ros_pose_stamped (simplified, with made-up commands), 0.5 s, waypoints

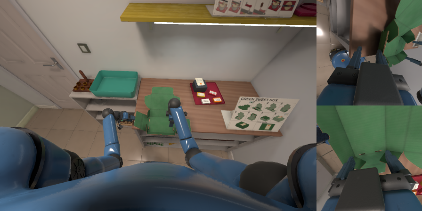R 478 -77 964, -1 0 -100, 100 0 -1, 93. L 480 233 936, 24 -57 -78, -1 -81 59, 45. Base. Camera 99 4 1735, 55 3 -83, 5 -100 0
right_pose: {position: {x: 0.4785, y: -0.0773, z: 0.9641}, orientation: {x: -0.709, y: -0.705, z: 0.003, w: 0.002}}
right_gripper: {position: 0.0934}
left_pose: {position: {x: 0.4796, y: 0.2335, z: 0.9364}, orientation: {x: 0.944, y: 0.030, z: 0.115, w: 0.307}}
left_gripper: {position: 0.0447}
base: {forward: 0.0000, left: 0.0000, turn_left: 0.000}

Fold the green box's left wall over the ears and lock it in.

right_pose: {position: {x: 0.5044, y: -0.1200, z: 0.9674}, orientation: {x: -0.709, y: -0.702, z: 0.055, w: 0.052}}
left_pose: {position: {x: 0.4805, y: 0.2335, z: 0.9356}, orientation: {x: 0.945, y: 0.030, z: 0.114, w: 0.306}}
base: {forward: -0.0001, left: 0.0001, turn_left: 0.000}
